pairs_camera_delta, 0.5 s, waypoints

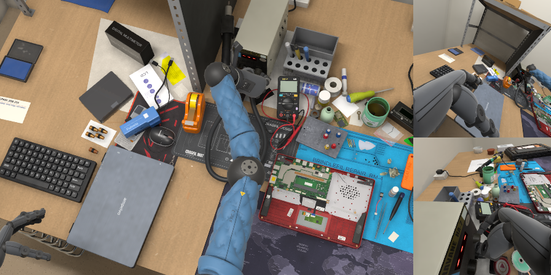R 151 -189 1644, 13 -33 94, 84 53 7, 7, tips 17 31 122, 25 63 124, 6 45 64, -13 42 57. L -407 242 1348, 89 -1 47, 29 80 -52, 96, tips 17 13 122, 29 -106 123, 6 -107 125, -18 -107 121. Camera 1561, -10 -36 -93

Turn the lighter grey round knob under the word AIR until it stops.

R: position x=+0 y=+2 z=-3 rotation rx=-2.9 ry=+3.3 rz=-1.6 grip=+6 thumb thumb_x=+0 thumb_y=-4 thumb_z=+0 index index_x=+0 index_y=+3 index_z=+0 middle middle_x=+0 middle_y=+0 middle_z=+0 ring ring_x=+0 ring_y=-1 ring_z=+1 | L: position x=+1 y=+0 z=+0
